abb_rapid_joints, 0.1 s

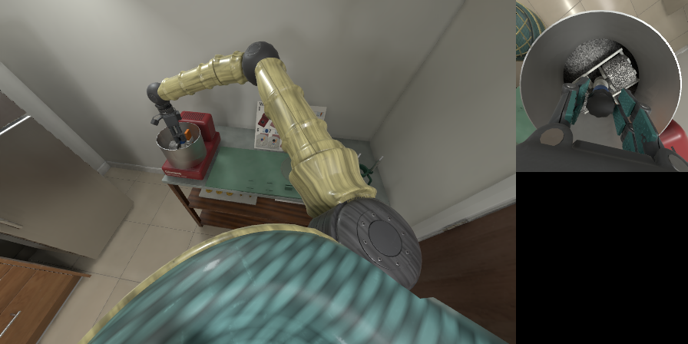R joints 102 26 57 70 110 69 -44, 928 -175 236, 1 0 -100, 99 -16 1, 52. Torso joints 799. Base. Head -39 52. Camera 108 -48 840, 47 -39 -79, -64 -77 0
MoveAbsJ [102.1,25.8,57.3,70.1,110.4,68.6,-43.7], vmax, fine, tool0;
g_MoveTo 52.2;
Set_torso [799.2];
Set_base [0.0,0.0,0.0];
Set_head [-39.5,52.1];

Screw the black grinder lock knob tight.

MoveAbsJ [100.9,26.6,59.7,70.2,108.5,69.7,-68.2], vmax, fine, tool0;
